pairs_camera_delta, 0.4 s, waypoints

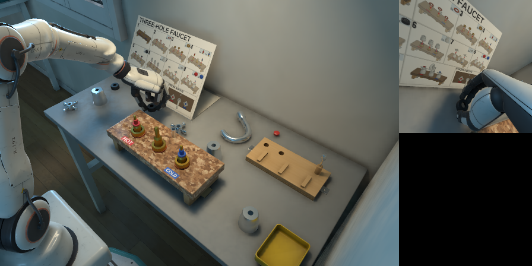R -185 -108 1136, 1 71 70, 96 -20 19, 28, tips 21 40 177, 34 89 178, 9 89 178, -14 59 81, -31 59 73. Base. Camera 777, -1 -71 -70

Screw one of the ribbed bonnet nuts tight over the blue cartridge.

position x=+9 y=-36 z=-77 rotation rx=-0.3 ry=-4.4 rz=-3.7 grip=-15 thumb thumb_x=+1 thumb_y=+13 thumb_z=-3 index index_x=-1 index_y=-6 index_z=-1 middle middle_x=+0 middle_y=-6 middle_z=-2 ring ring_x=+0 ring_y=+2 ring_z=-2 little little_x=+0 little_y=+1 little_z=-2 | base forward=+0 left=+0 turn_left=+0.0
